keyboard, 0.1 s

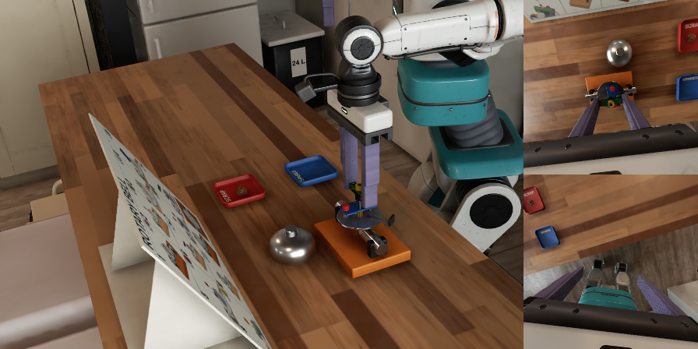R 112 450 1505, 0 100 0, 7 0 100, 128. L 110 587 940, 0 100 0, -36 0 93, 53. Base. Camera 1616, -5 50 87, 100 9 0

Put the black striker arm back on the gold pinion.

L> f2 x6
